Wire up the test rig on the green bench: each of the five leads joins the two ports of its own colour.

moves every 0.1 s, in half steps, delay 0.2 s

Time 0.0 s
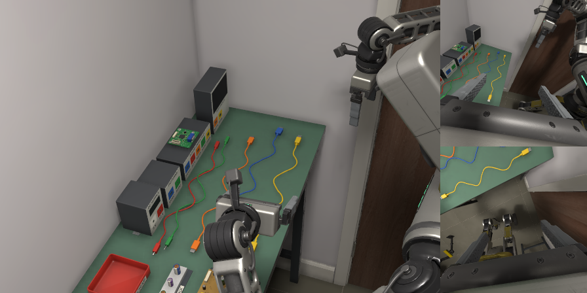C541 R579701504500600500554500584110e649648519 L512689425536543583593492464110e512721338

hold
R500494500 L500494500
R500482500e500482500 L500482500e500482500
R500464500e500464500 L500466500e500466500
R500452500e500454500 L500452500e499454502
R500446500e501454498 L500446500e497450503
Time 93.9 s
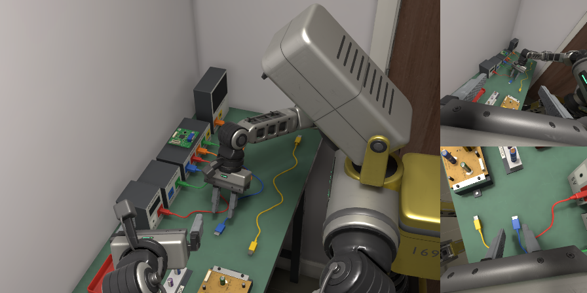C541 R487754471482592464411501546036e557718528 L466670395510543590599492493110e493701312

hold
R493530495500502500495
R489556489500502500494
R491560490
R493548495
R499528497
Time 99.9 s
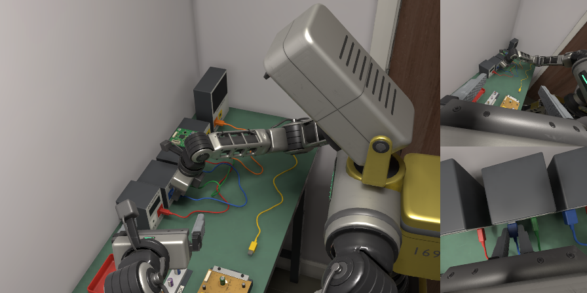C541 R454759494464592515537500593019e538727512 L466670395509543590599492493110e493701312

hold
hold
hold
hold
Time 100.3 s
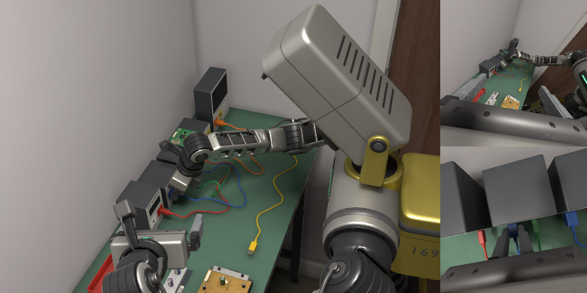C541 R454759494464592515537500593019e539727512 L465670395510543590599492493110e493701312

hold
R500500500500500504500
R505500498
hold
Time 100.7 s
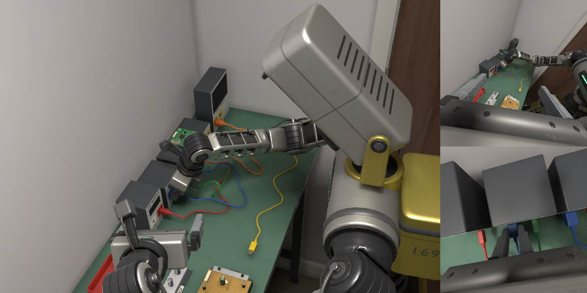C541 R454759494463591515537500593019e539727512 L466670395510543590599492493110e493701312

hold
hold
R500498500500500500500
hold
hold
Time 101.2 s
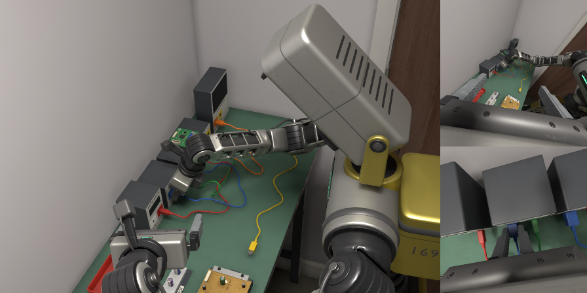C541 R454759494461591515537500593019e540727512 L465670395510543590599492493110e493701312

hold
R503498499500500500511
hold
hold
R499502502
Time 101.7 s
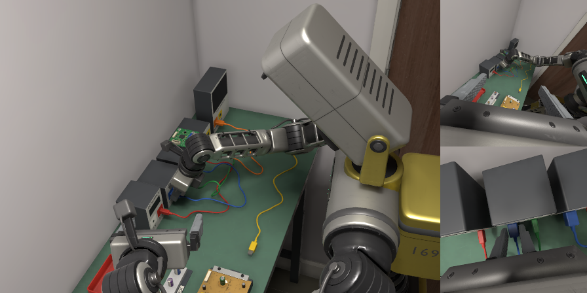C541 R454758494461591515537500593030e540727513 L466670395510543590599492493110e493701312

R505494498500498500500
R518474492501490498500
R531462486501480498500
R536466480500472500500
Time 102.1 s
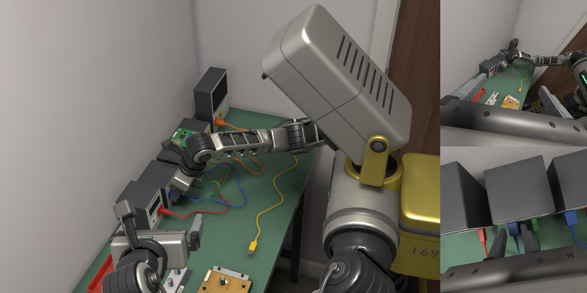C541 R456756493461591514534500594030e541727514 L466670395510543590599492493110e493701312

R539480472500466500500
R538492468499464497500
R541498466499462497500
R542500465500462500500
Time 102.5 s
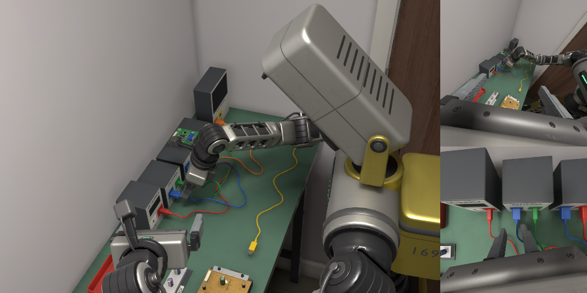C541 R464751488459591505511500599030e546726518 L466670395510543590599492493110e493701312

R542500465500464500500
R544502463499464497500
R543502465499464497500
R543500465500464500500
